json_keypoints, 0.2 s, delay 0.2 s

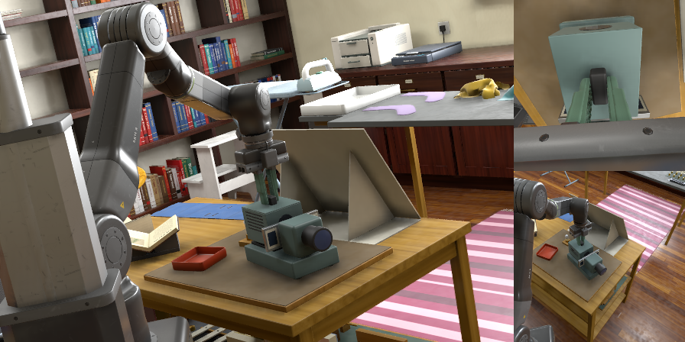R 557 -324 166, 0 0 -100, 46 -89 0, 16. Base. Camera -1244 -298 623, 98 -1 -21, -5 -98 -19
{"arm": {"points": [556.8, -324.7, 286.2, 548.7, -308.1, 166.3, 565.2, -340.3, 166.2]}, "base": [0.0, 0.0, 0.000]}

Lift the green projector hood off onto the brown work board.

{"arm": {"points": [548.6, -306.2, 359.8, 544.4, -297.0, 239.8, 553.6, -314.8, 239.8]}, "base": [-0.1, -0.1, 0.000]}
